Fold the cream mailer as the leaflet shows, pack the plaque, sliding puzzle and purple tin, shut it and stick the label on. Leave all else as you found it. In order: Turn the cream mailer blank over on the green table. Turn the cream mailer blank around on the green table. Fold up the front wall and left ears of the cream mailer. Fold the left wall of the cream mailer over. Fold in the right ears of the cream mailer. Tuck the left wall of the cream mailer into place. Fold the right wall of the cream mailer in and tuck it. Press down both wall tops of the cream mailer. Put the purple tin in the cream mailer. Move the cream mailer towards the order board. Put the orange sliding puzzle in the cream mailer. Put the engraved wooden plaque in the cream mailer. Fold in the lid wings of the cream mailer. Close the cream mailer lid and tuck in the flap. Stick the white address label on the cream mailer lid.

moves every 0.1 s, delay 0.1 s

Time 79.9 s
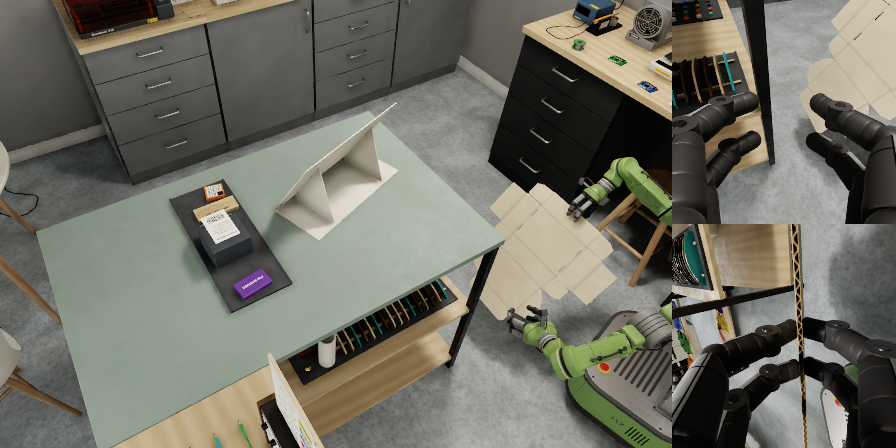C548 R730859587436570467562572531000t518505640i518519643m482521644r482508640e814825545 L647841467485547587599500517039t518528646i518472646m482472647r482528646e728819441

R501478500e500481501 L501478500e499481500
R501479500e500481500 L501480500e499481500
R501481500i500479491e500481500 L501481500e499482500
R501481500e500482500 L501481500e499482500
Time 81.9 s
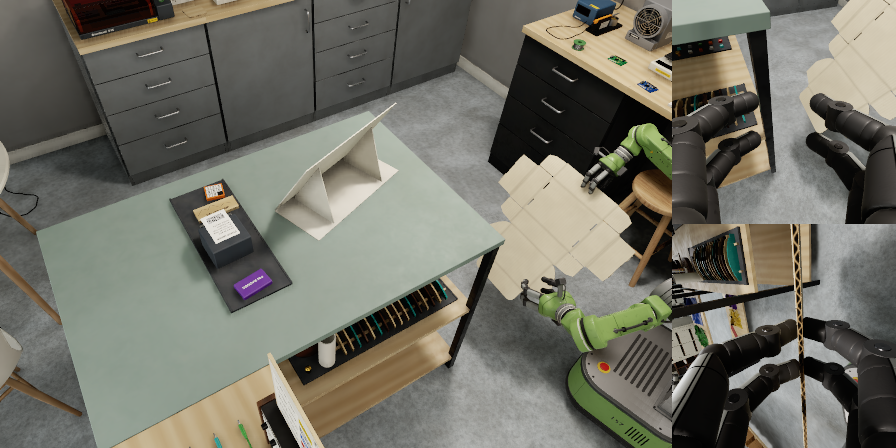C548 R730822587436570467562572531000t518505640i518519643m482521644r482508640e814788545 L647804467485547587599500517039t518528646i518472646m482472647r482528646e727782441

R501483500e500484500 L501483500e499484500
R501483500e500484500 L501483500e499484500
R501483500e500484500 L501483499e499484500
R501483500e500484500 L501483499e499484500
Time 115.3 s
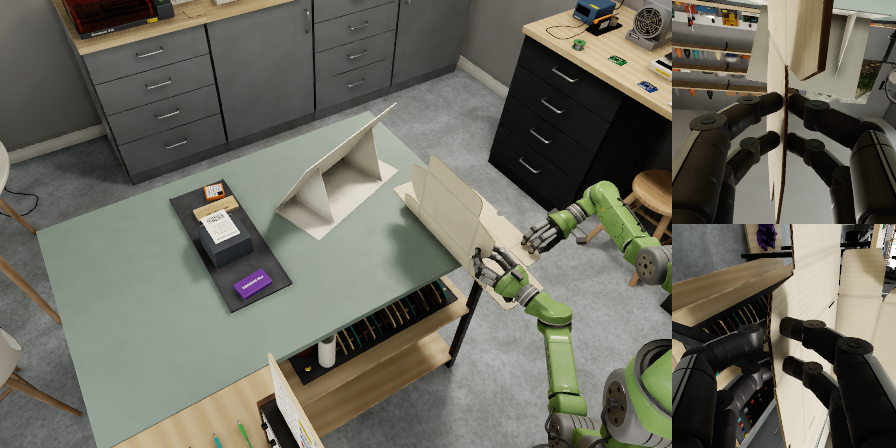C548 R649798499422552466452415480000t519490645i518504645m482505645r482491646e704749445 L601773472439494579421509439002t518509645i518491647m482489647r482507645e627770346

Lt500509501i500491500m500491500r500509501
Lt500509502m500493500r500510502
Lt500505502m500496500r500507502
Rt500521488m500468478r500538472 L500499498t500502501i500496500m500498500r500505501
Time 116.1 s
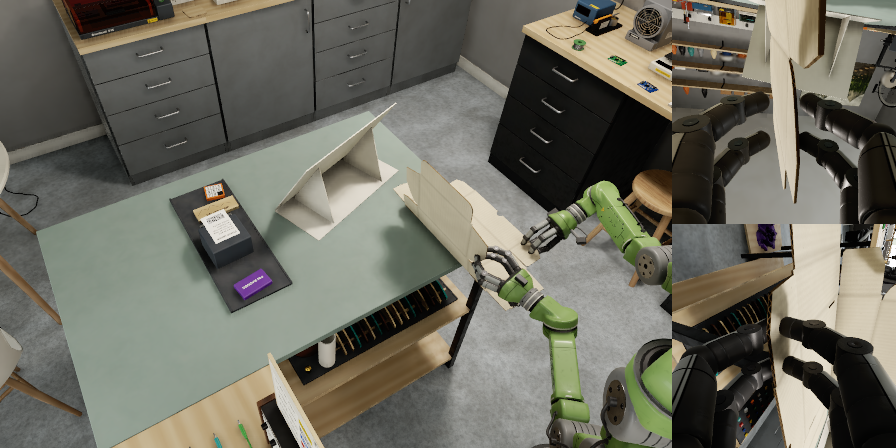C548 R649798499422552466452415480000t519490645i518504645m482505645r482491646e704749444 L603773466437495578423514438024t519520647i518480647m482480647r482519647e627770343

L514500469502498497500
L506499486
hold
hold
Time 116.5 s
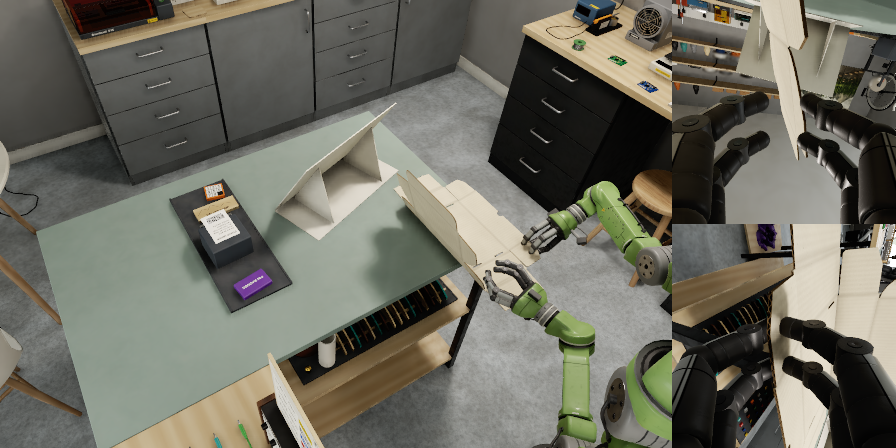C548 R649798499422552466452415480000t519490645i518504645m482505645r482491646e704749444 L607773456435496576425518437024t519520647i518480647m482480647r482520647e626771335

L499500499
hold
L499499497
L489499491505497491500
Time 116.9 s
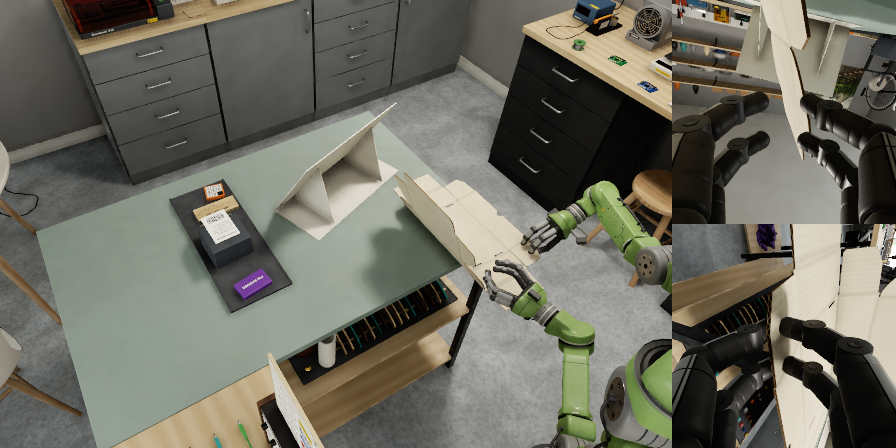C548 R649798499422552466452415480000t519490645i518504645m482505645r482491646e704749445 L607773456435496576425518437024t519520646i518480647m482480647r482520647e626771335

L476499482511494480500
L468499475515493473500
L467499473515493472500
L467499474515492472500
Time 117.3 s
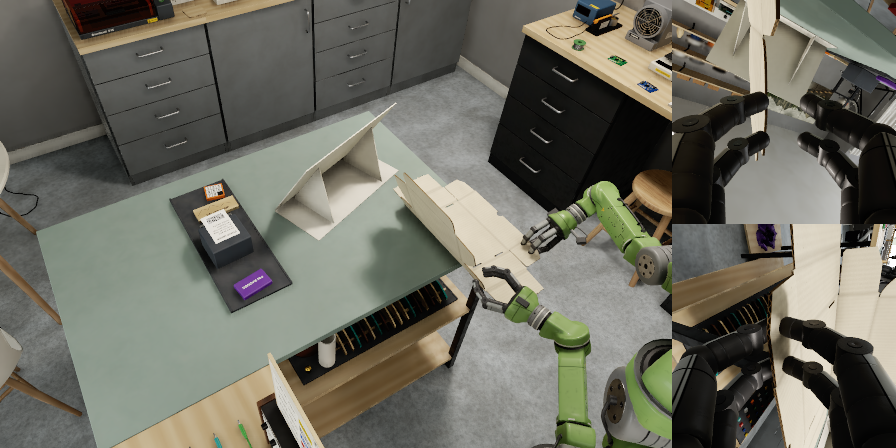C548 R649798499422552466452415480000t519490645i518504645m482505645r482491646e704749444 L597773449430505571439548436024t519520646i518480647m482480647r482520647e624771330

L467499475515491472500
L467499476515491472500
L467498477515492472500t500502500i500498500m500498500r500502500
L467496483515492472500t500507500i500493500m500493500r500507500
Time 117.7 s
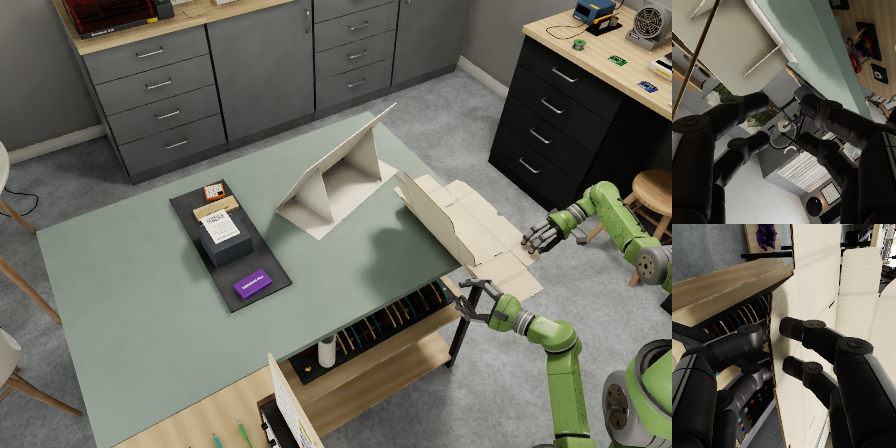C548 R649798499422552466452415480000t519490645i518504645m482505645r482491646e704749445 L583773439427521565473579445024t519520647i518480647m482480647r482520647e624769323

L468495490515492472500t500508500i500492500m500492500r500508500
L469493497515492472500r500506500
L469492502515492472500
L469491505515492472500
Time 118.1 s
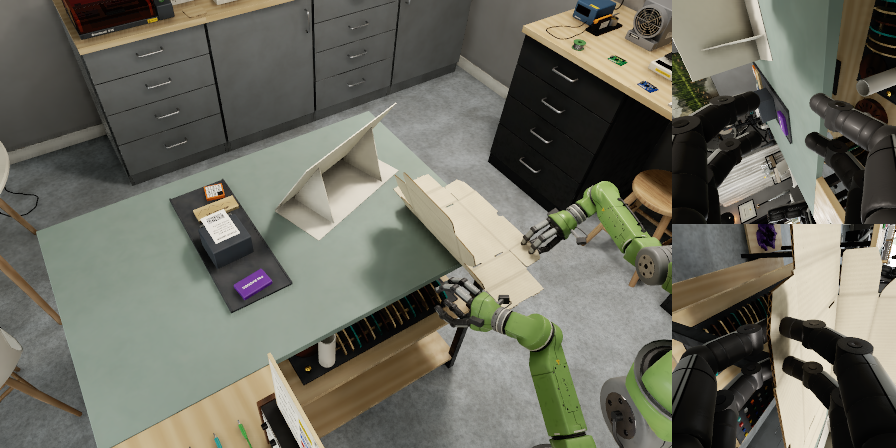C548 R649798499422552466452415480000t519490645i518504645m482505645r482491646e704749445 L570771436432537563515591462039t519528647i518473647m482473647r482527647e626767322

Rr500539471 L470492505515492472500
L470492504515492472500
L470492504515492472500
L469492504515493472500
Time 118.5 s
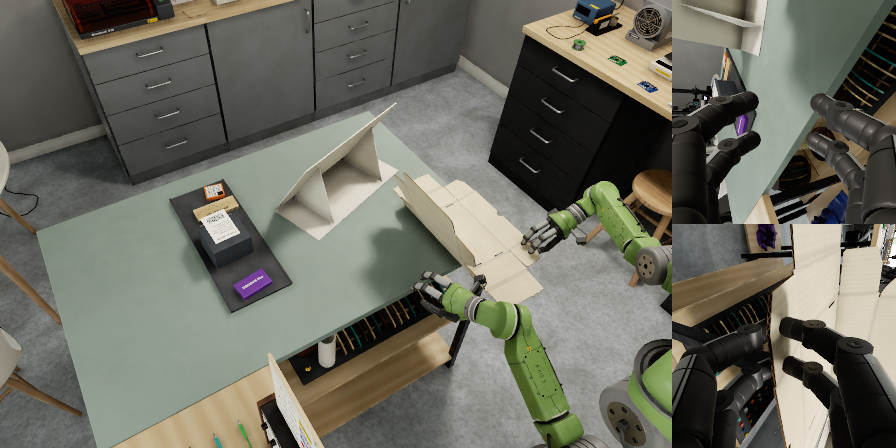C548 R649798499422552466452415480000t519490645i518504645m482505645r482491646e704749445 L557769439443549565554583485040t519528647i518472647m482472647r482528647e625765332

L469492505515493472500
L469491505515492472500
L470491504515492472500
L470493504515493472500
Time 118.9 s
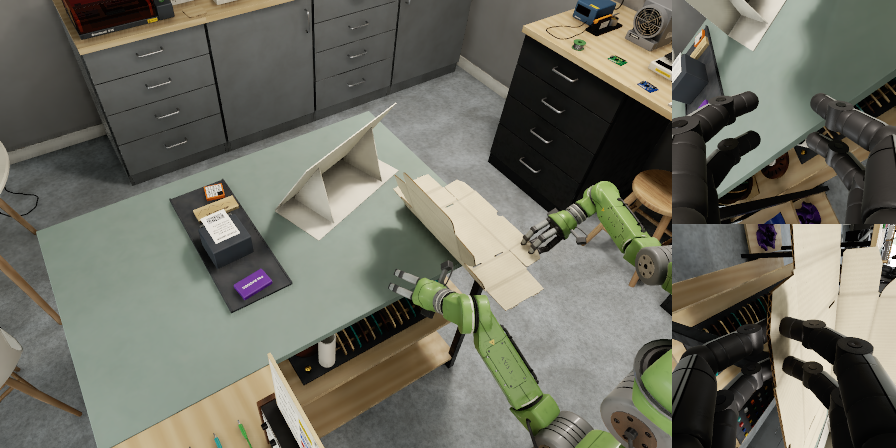C548 R649798499422552466452415480000t519490645i518504645m482505645r482491646e704749444 L544766442457556571583555508040t519528647i518472647m482472647r482528647e617762342

L469493504516493472500
L469492504516492472500
L470492503515492473500
L480495502510495481500
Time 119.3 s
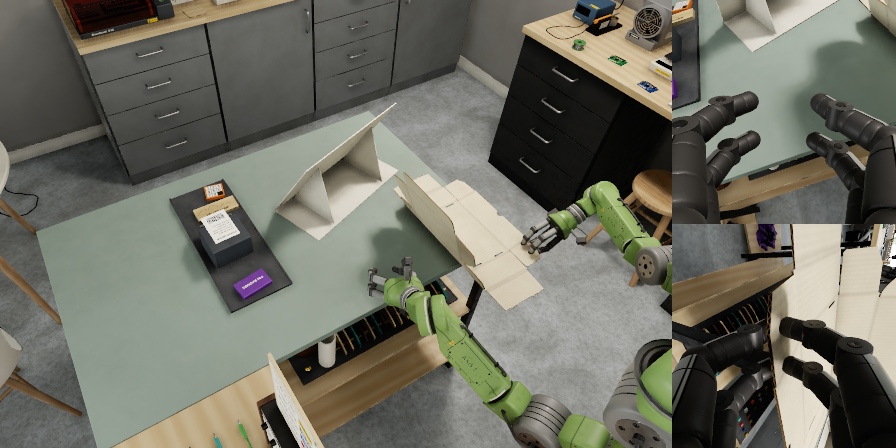C548 R649798499422552466452415480000t519490645i518504645m482505645r482491646e704749444 L532763445472555579596513525040t519528647i518472647m482472647r482528647e606757348

L492498500
hold
hold
hold
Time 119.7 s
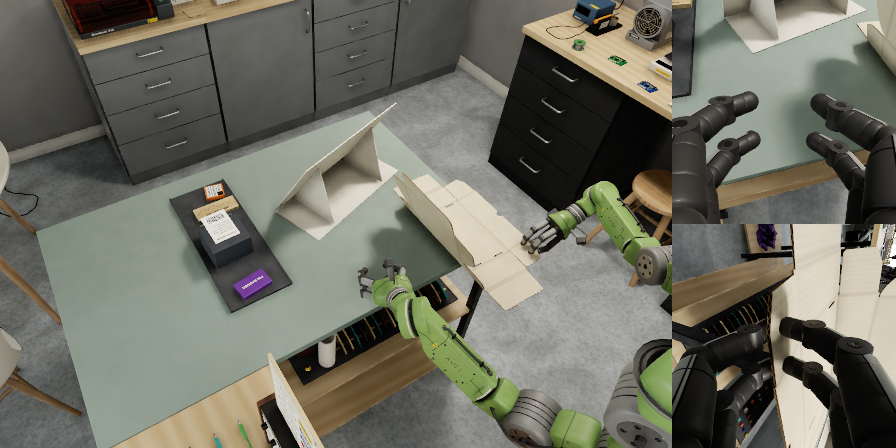C548 R648798499422552466452415480000t519490645i518504645m482505645r482491646e704749444 L528762445476553581596500528040t519528647i518472647m482472647r482528647e601755350

hold
hold
L501499499
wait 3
R495500494501503499500
R489500488501507499500
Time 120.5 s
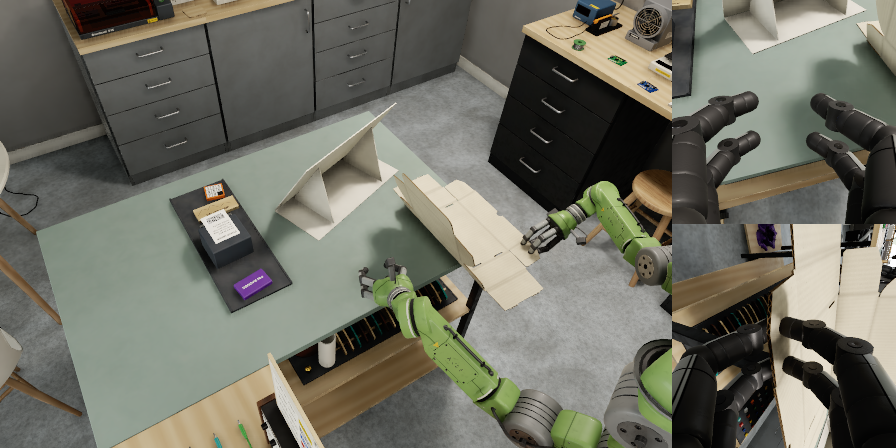C548 R648798499422552466452415480000t519490645i518504645m482505645r482491646e704750444 L529762446476553581596500528040t519528647i518472647m482472647r482528647e601755350

R482500480500512499500
R476499474500515499500
R470500469500518499500
R466500466500520499500
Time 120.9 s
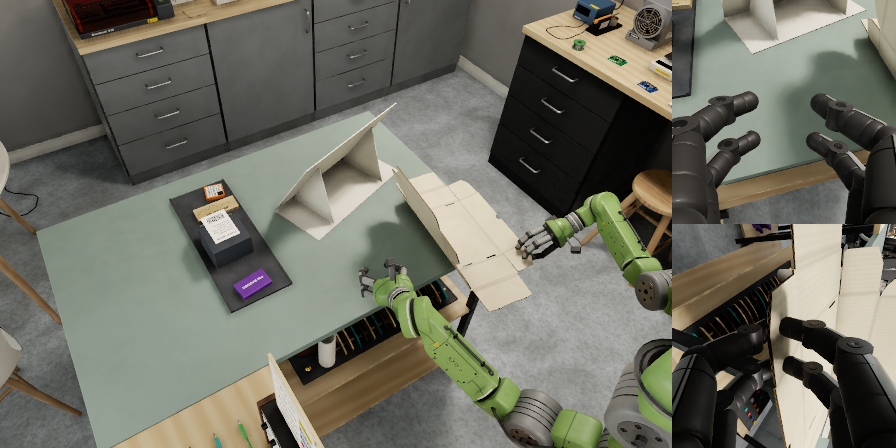C548 R642798493418553479449415487000t519490645i518504645m482505645r482491646e703760430 L529762446476553581596500528040t519528647i518472647m482472647r482528647e601755350

R464500465500521500500
R463500465500521500500
R463500466500521500500
R464501466500521499500
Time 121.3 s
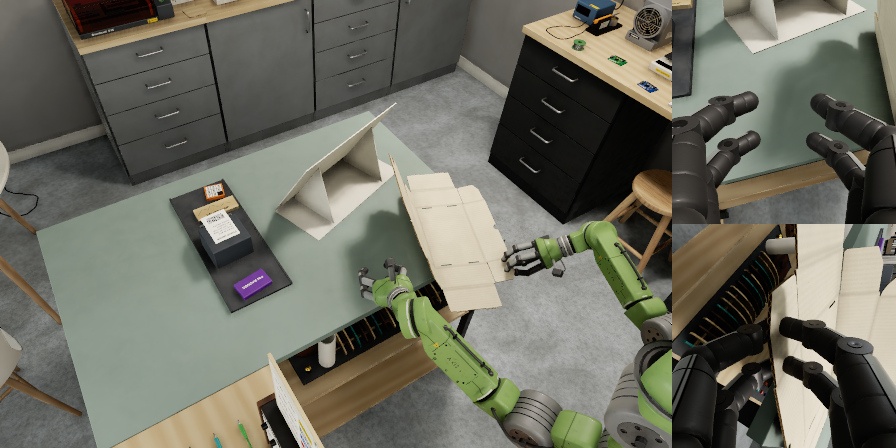C548 R627798480415553503447415502000t519490645i518504645m482505645r482491646e703770405 L528762445476553581596500528040t519528647i518472647m482472647r482528647e601755350

R464501467500521499500
R463501468500521499500
R463501468500521500500t500521489m500468479r500539470
R463501469500521500500e503503489 Le500499500
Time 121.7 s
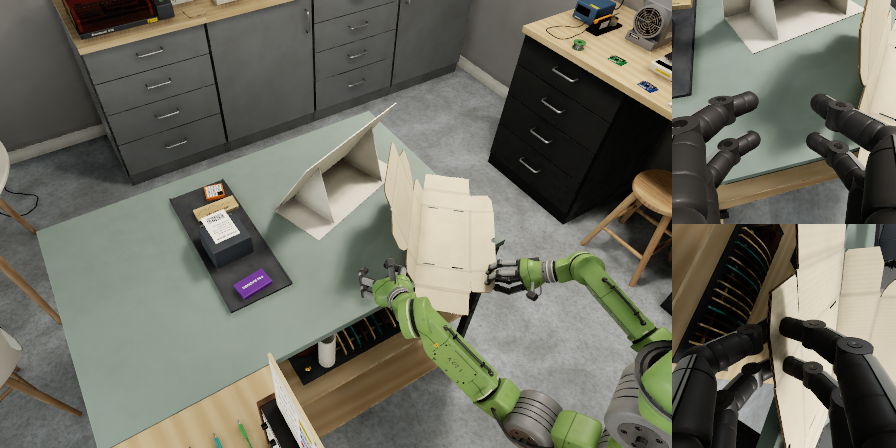C548 R611798468420553528450415518000t519490645i518504645m482505645r482491646e706773388 L528762445476553581596500528040t519528647i518472647m482472647r482528647e601755350

R463501470500521500500
R463500471500521499500
R464500473499520499500
R465500474499520500500
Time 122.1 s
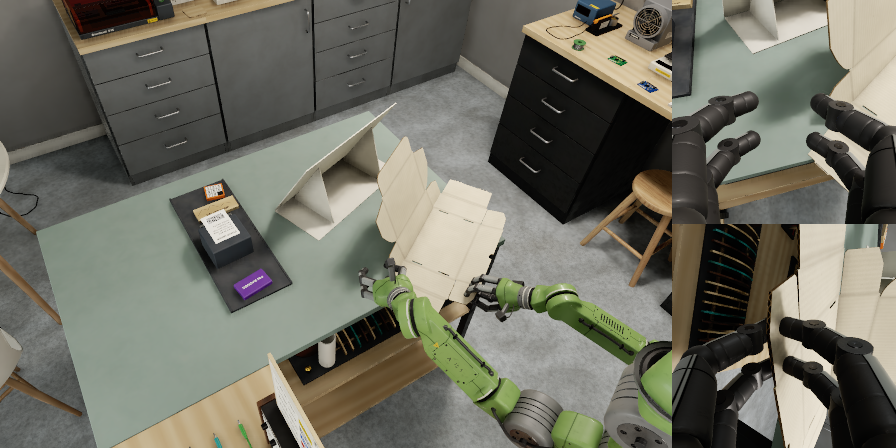C548 R596798457432553551457415531000t519490645i518504645m482505645r482491646e704774386 L528762445476553581596500528040t519528647i518472647m482472647r482528647e601755350

R468500476499521500500
R470500478499521500500
R474500482499519500500
R478499485499517500500
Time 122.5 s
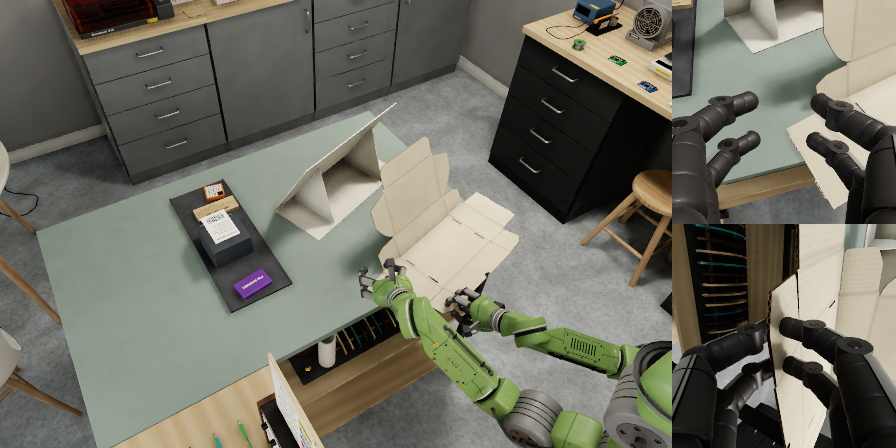C548 R582798448450552569469415542000t519490645i518504645m482505645r482491646e689771388 L528762445476553581596500528040t519528647i518472647m482472647r482528647e601755350

R484499489498513500500
R490499492498509500500
R496499496499505500500
hold
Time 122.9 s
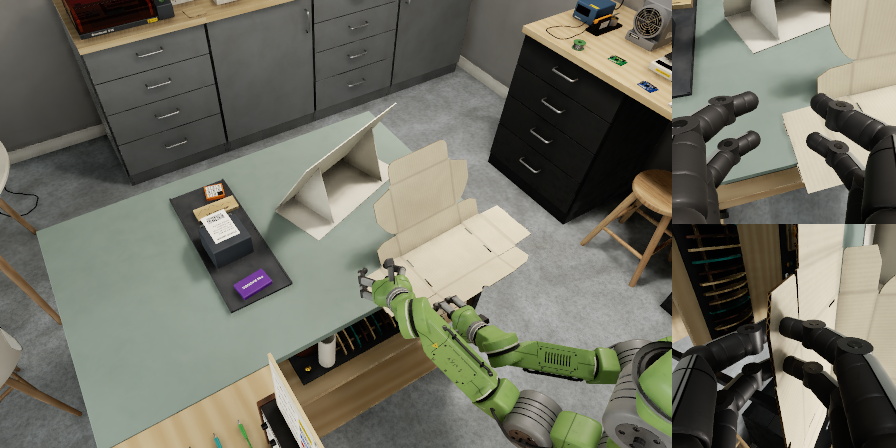C548 R575798444464552578478415547000t519490645i518503645m482505646r482492646e674767387 L528762445476553581596500528040t519528647i518472647m482472647r482528647e601755350

hold
hold
hold
R501500500
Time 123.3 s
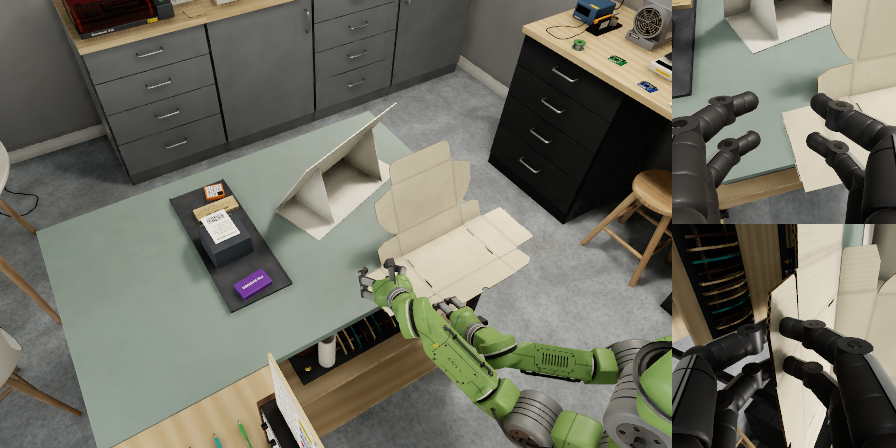C548 R575798444465552578479414547000t519490645i518503645m482505646r482492646e673767386 L528762445476553581596500528040t519528647i518472647m482472647r482528647e601755350

hold
R502500501
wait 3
Rt500511495i500482490m500482490r500523487
Rt500499500i500499500m500499500r500501500
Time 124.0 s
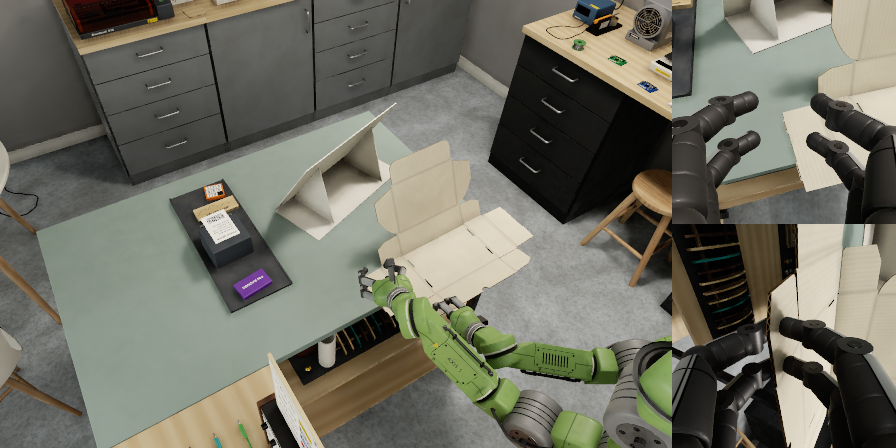C548 R575798444465552578479414547000t519490645i518503645m482505646r482492646e673767387 L528762445476553581596500528040t519528647i518472647m482472647r482528647e601755350

R501500500i500501500m500501500r500499500
Rt500499500i500502500m500501500r500499500
Rt500499499i500502499m500502499r500499499
Rt500498499i500502500m500503500r500499499
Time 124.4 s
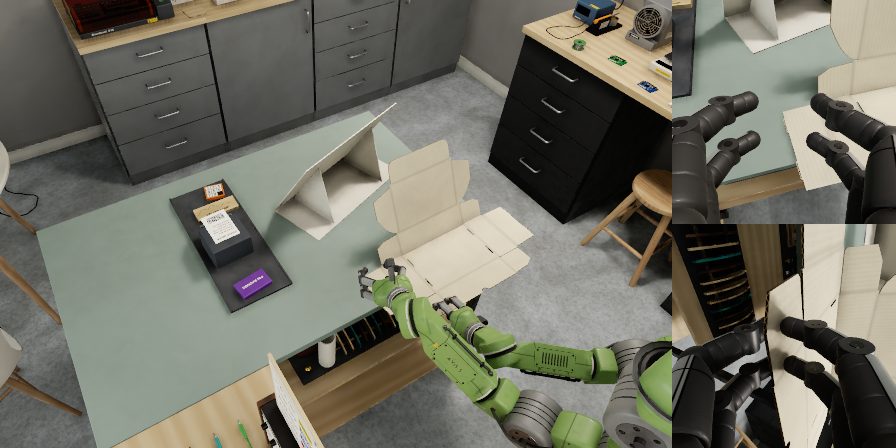C548 R575798444466552578479415548003t519487646i518505646m482507646r482489647e673767387 L528762445476553581596500528040t519528647i518472647m482472647r482528647e601755350

Rt500495500i500511500m500510500r500495499
Rt500495501i500511501m500510501r500494500
Rt500497501m500507501r500496501
Rt500500501i500504501
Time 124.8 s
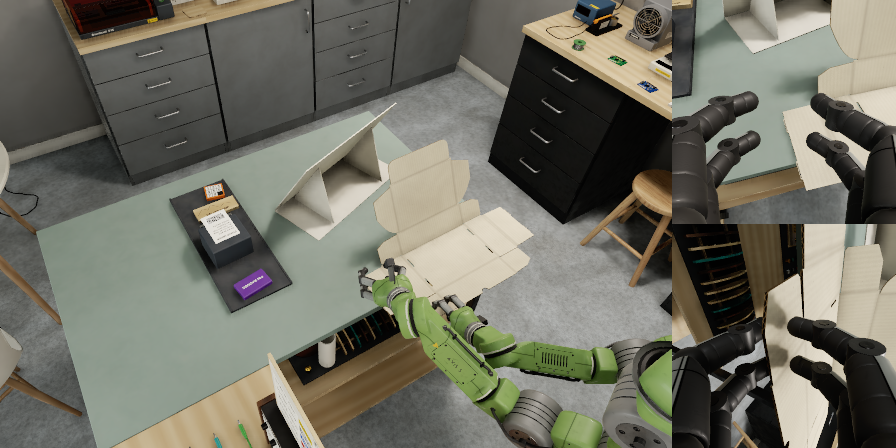C548 R575798444466553578479415548015t519482646i518513645m482514646r482485646e673767387 L528762445476553581596500528040t519528647i518472647m482472647r482528647e601755350

R503501498500498500500t500494500i500508500m500507500r500493500
R505505495500493500500t500490500i500511501m500511500r500489500
R508506488500487500500
R513504480500481500500t500496500r500494500
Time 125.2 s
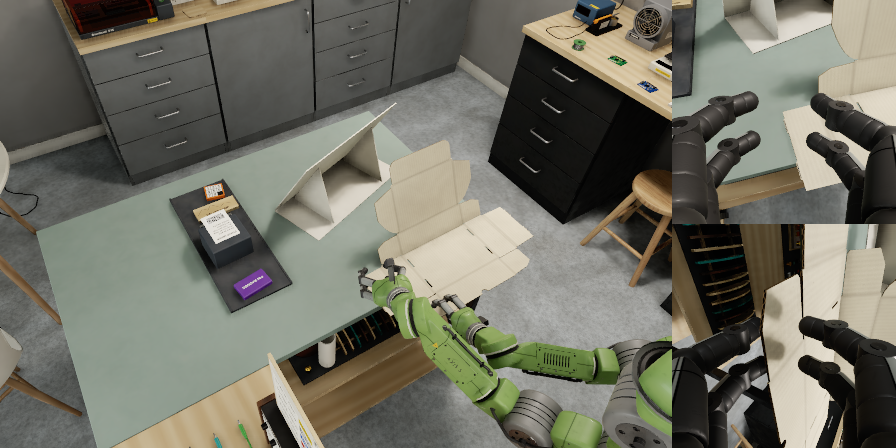C548 R575799443463553576476415547030t519476646i518522646m482522646r482478647e676768386 L528762445476553581596500528040t519528647i518472647m482472647r482528647e601755350

R516500474500478500500t500498500i500504500m500504500r500497500
R516498473500477500500t500493500i500508500m500508500r500493500
R513486480500481500500t500488500i500513500m500513500r500487500
R508467490500489500500t500484500i500517500m500516500r500483500
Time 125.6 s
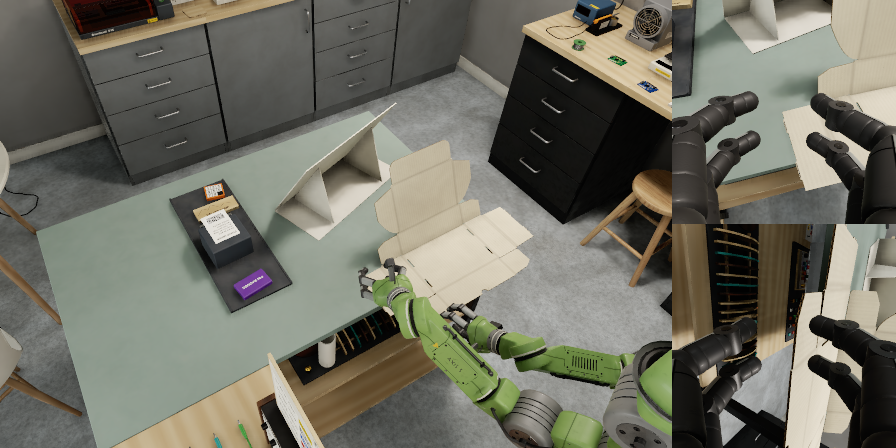C548 R580800433442553562463415539043t519470646i518529647m482530647r482471647e692772385 L528762445476553581596500528040t519528647i518472647m482472647r482528647e601755350

R508460504500492496500t500484500i500517500m500517500r500483500
R513468518500489489500
R518479528501483484500t500495500m500506500
R520484533502479482500
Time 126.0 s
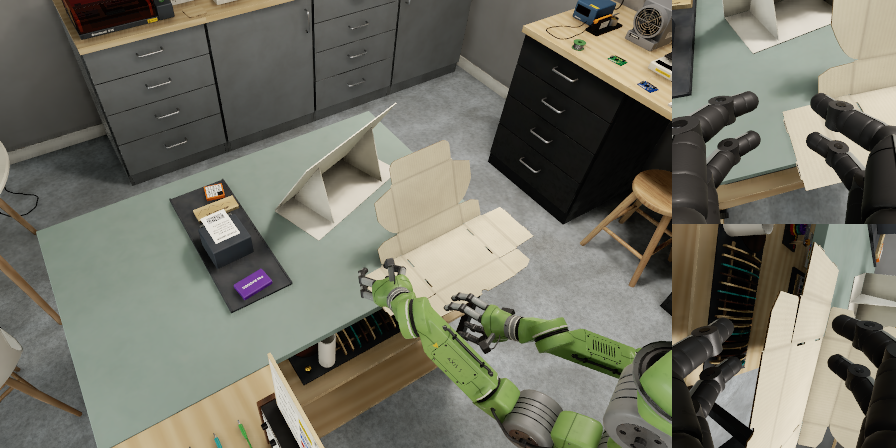C548 R584787433437558552451419532081t519451647i518548647m482548647r482452647e697770385 L528762445476553581596500528040t519528647i518472647m482472647r482528647e601755350

R522487535502477481500 L509500501500504504500
R522487535501477481500 L521503504500511511500
R522487535501478481500 L534506507500520519500
R521487535501478481500 L544509509500527525500
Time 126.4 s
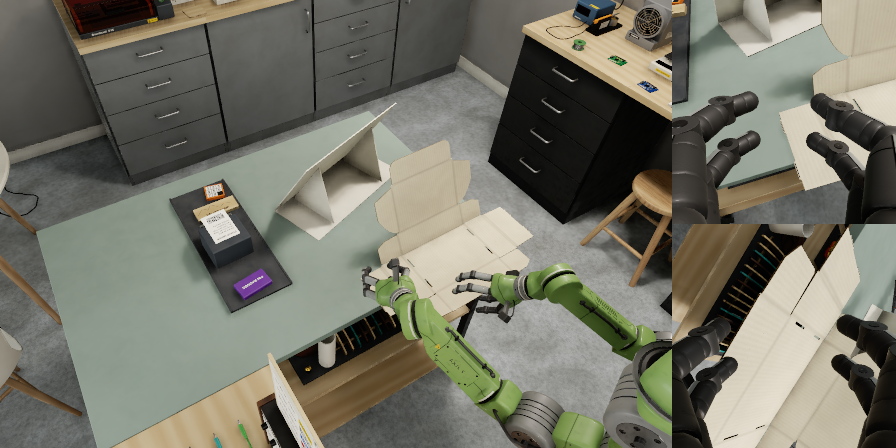C548 R593782447441573533425435511084t519450647i518550647m482550647r482450647e692766392 L532762446478551583597507521040t519528647i518472647m482472647r482528647e603756349

R521487535501477480500 L551510511501531529500
R521487535502477480500 L553510511501532530500
R521488535502478480500 L553509512501533530500
R520489534501478480500 L552509512500533530500
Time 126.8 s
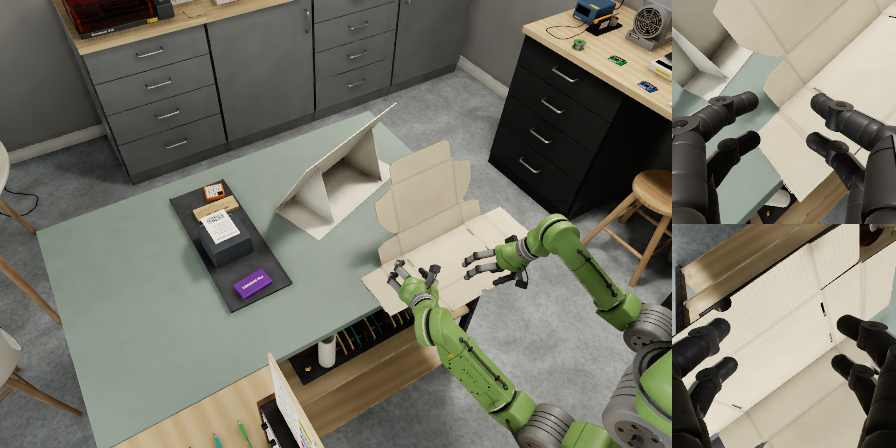C548 R602777461455588517411458482084t519450647i518550647m482550647r482450647e683757405 L552766450495545589588544483040t519528647i518472647m482472647r482528647e610762345

R520488534501478480500 L553510508500533530500
R521488534502478481500 L555512502500531528500
R517490526502483485500 L559515490500529526500
R509494512501492492500 L563519474500526523500
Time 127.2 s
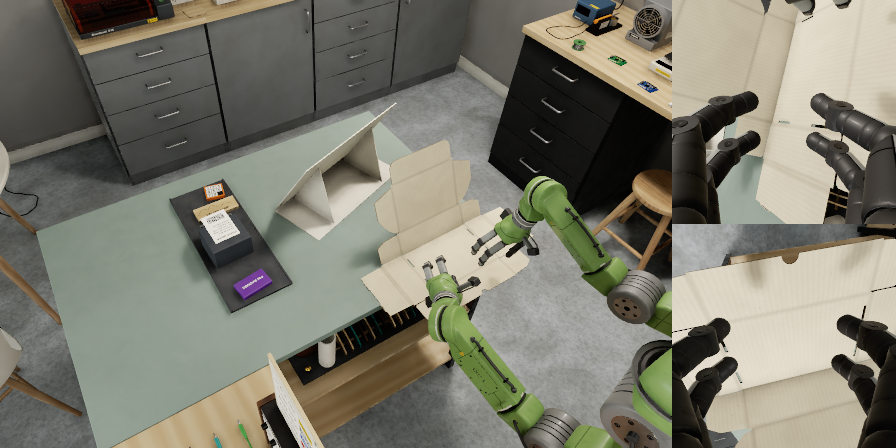C548 R611773475477597507414483453084t519450647i518550647m482550647r482450647e674743420 L574771453516547587546574452040t519528647i518472647m482472647r482528647e614765344

R503498501 L566522461500523521500
L568524456500522519500
L562522460500521517500
L551518467500518515500
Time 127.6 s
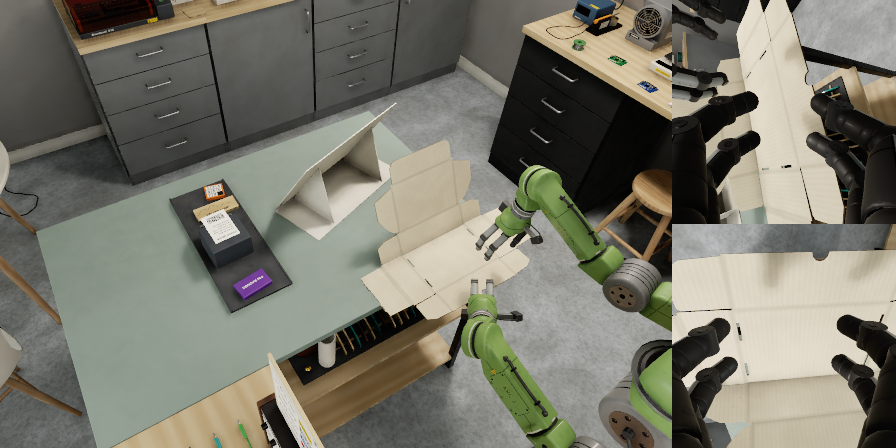C548 R614772479484598506416490446084t519450647i518550647m482550647r482450647e672740423 L601780439528553580503583444040t519528647i518472647m482472647r482528647e627767329

R500500500 L534513478500512510500
L516507490
hold
hold
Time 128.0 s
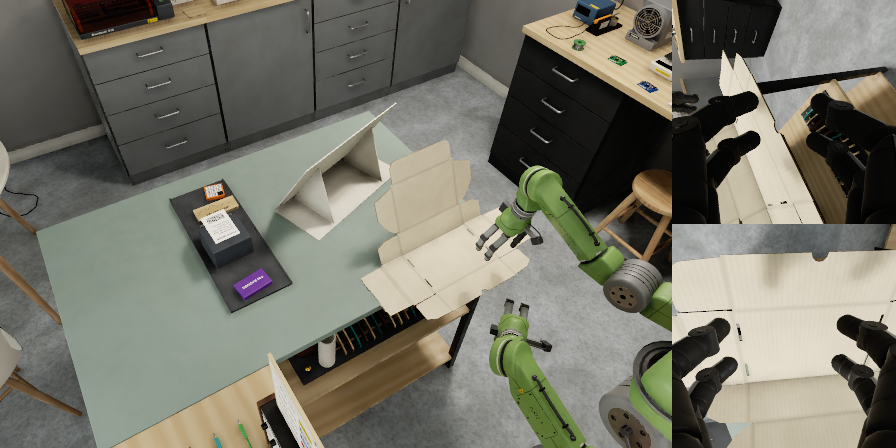C548 R614772479484598506416490447084t519450647i518550647m482550647r482450647e672740423 L616786429533558575480582446040t519528647i518472647m482472647r482528647e634767317

hold
L501499499
hold
R500499498
hold
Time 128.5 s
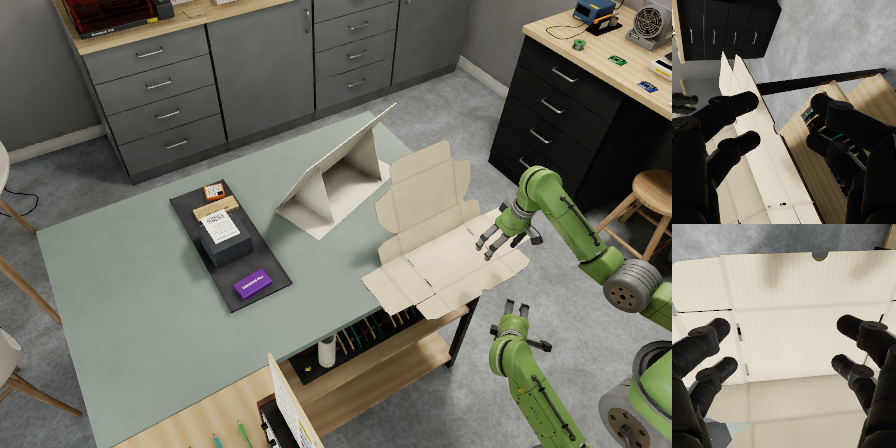C548 R614772479484598506416490447084t519450647i518550647m482550647r482450647e672740423 L616786429533558575480582446040t519528647i518472647m482472647r482528647e634767317

hold
hold
B503500500
B513500500
B527499500
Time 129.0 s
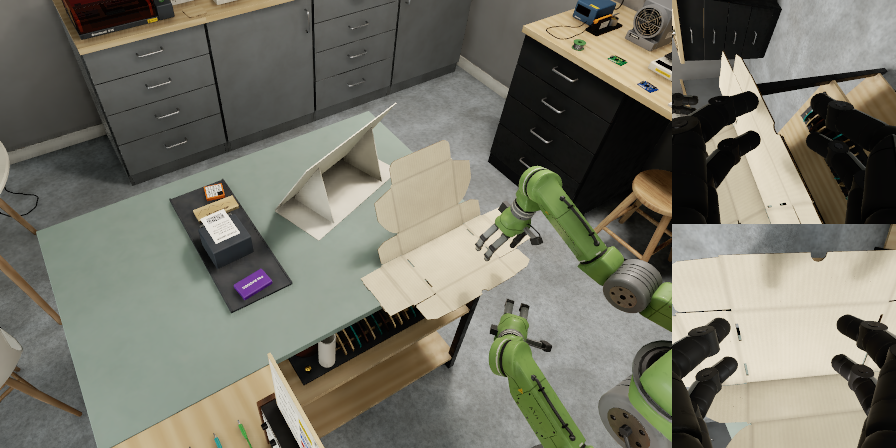C548 R613772478484598506416490447084t519450647i518550647m482550647r482450647e672740423 L616786429533558575480582446040t519528647i518472647m482472647r482528647e633767318

R499501503 B539499500
B544499500
B542499500
B534499500
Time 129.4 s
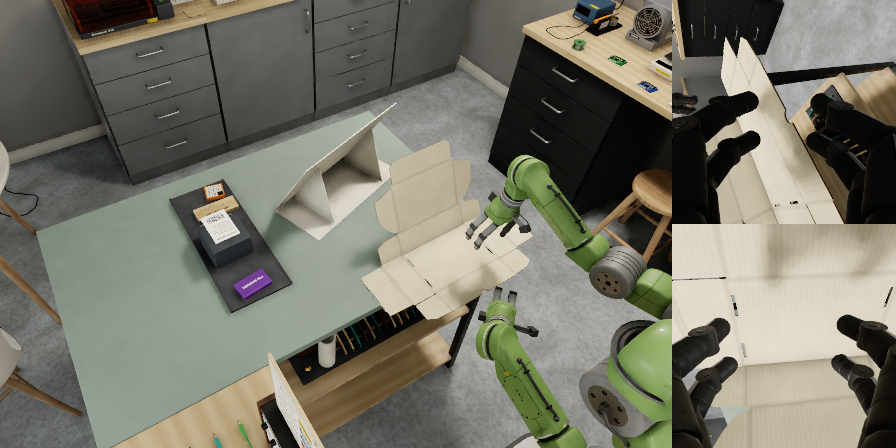C548 R607772491484598507416490447084t519450647i518550647m482550647r482450647e665740435 L609785441533558575480582446040t519528647i518472647m482472647r482528647e626767330

B521500500
hold
hold
hold
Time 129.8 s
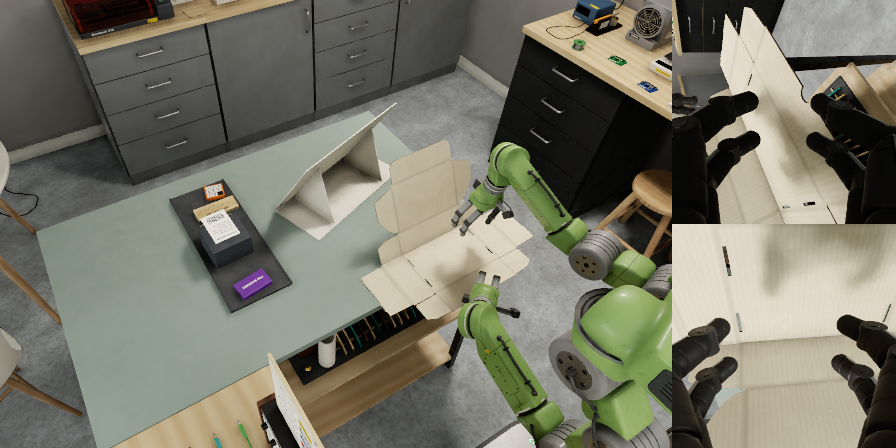C548 R601772501484599506416490447084t519450647i518550647m482550647r482450647e660740443 L603786451534558574481581445040t519528647i518472647m482472647r482528647e622766338

hold
L498502504499500500500
hold
hold
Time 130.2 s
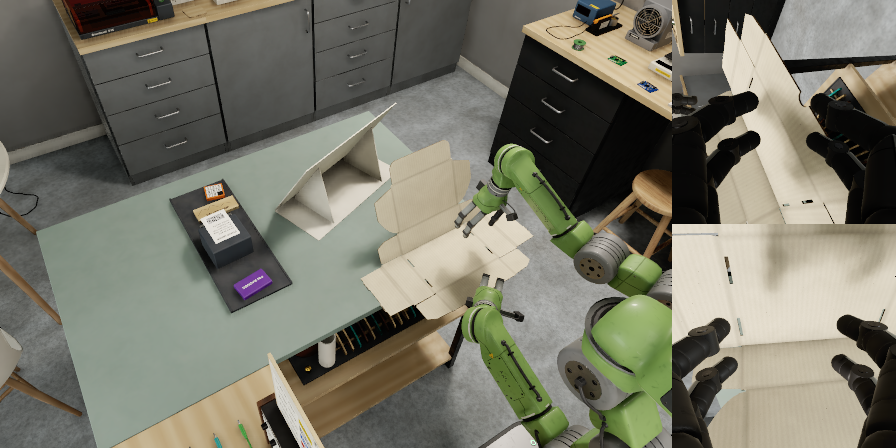C548 R602771499484598506416490447084t519450647i518550647m482550647r482450647e660740443 L604785449533558575480582446040t519528647i518472647m482472647r482528647e622767338

hold
hold
hold
R493522506502500497500 L501509499501501501500
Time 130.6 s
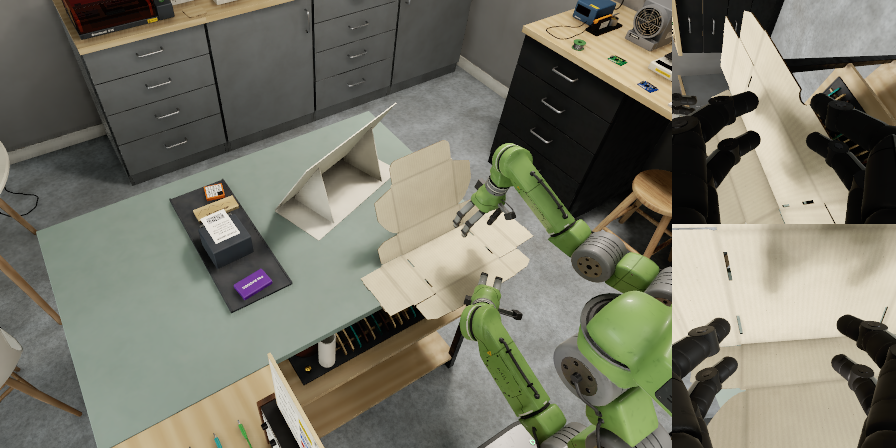C548 R601772499484598506416490447084t519450647i518550647m482550647r482450647e660740443 L604786450533558574480581445040t519528647i518472647m482472647r482528647e622766338

R485545512504501494500 L501519499502501501500
R484557512505501494500 L500523498502501501500
R488554509504500496500 L500522498502501501500
R495540504503500498500 L500521500502501501500
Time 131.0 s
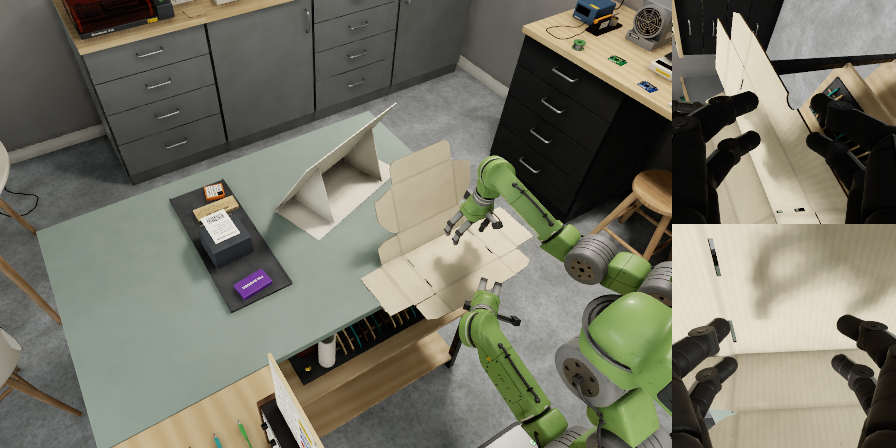C548 R597787503490599510415497447084t519450647i518550647m482550647r482450647e656744444 L604792449534557575479582447040t519528647i518472647m482472647r482528647e623767337

R499523501 L498519504
R501517499 L490511516
R502520499 L483505526
R502521499 L486501522
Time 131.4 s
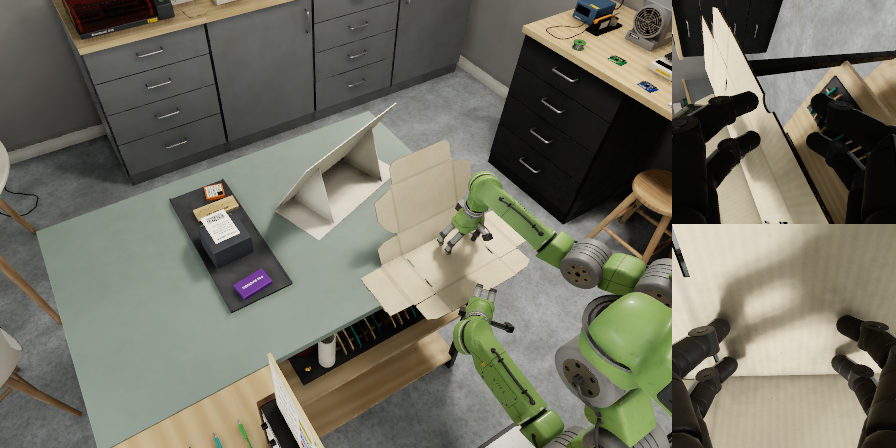C548 R595797504491599512415499447083t519450646i518549646m482550647r482450647e655747444 L603799452534556576478583449040t519528647i518472647m482472647r482528647e621769339

L493501510
hold
Ri500502502
hold
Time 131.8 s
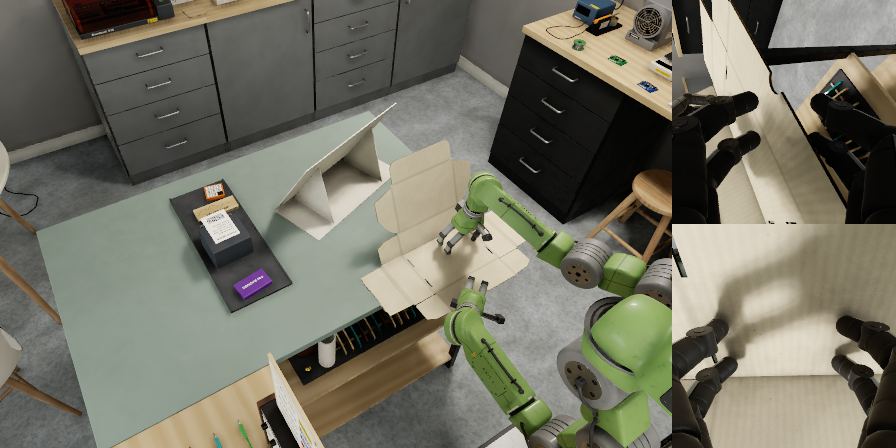C548 R595797504491599512415499447084t519449646i518549645m482550647r482450647e655747445 L599799457534556576477583449040t519528647i518472647m482472647r482528647e618770345

Rt500501501
L499501503
Ri500503503 L498502504
Rt500502502
L499501503
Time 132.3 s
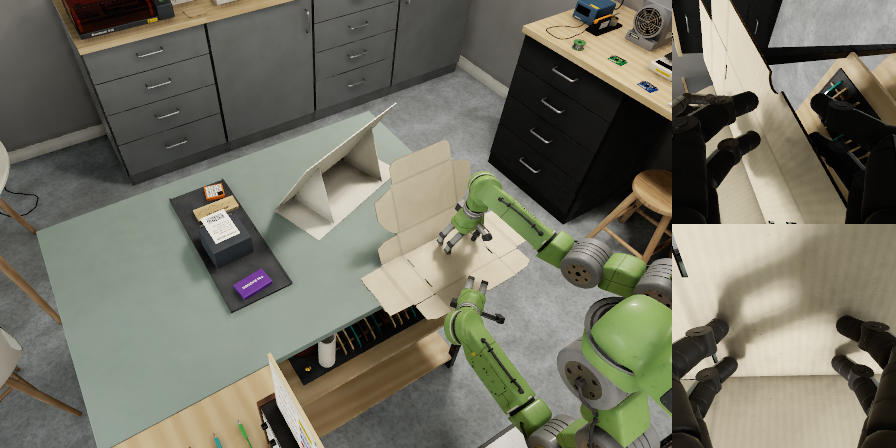C548 R595797504492599512415499447084t519449646i518549646m482550647r482450647e655747445 L599800457534556576477583449040t519528647i518472647m482472647r482528647e618771345

hold
hold
Ri500504502 L498494504
L496487506499499499500
Rt499502500 L494481507492495495500
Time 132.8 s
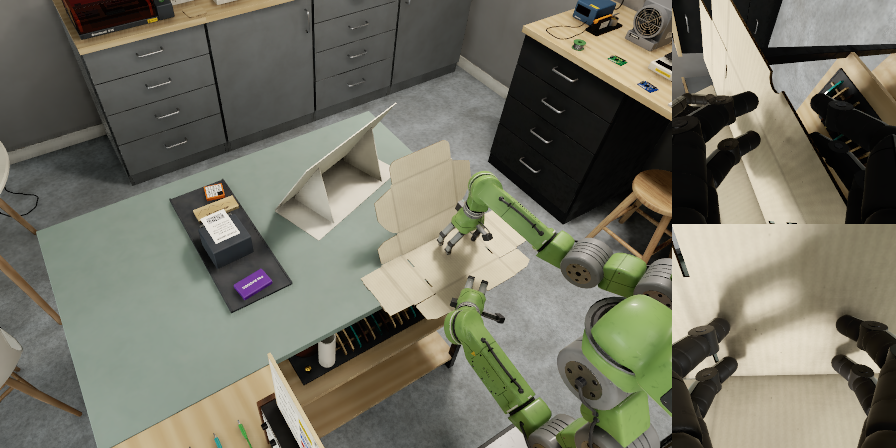C548 R595797504492599512415499447084t519450647i518549647m482550647r482450647e655747445 L599799458534556576478583449040t519528647i518472647m482472647r482528647e617770345

L492479509484490491500
L488477512478486487500
Ri500505501 L485476515476484486500r500497500
L483478518477485486500
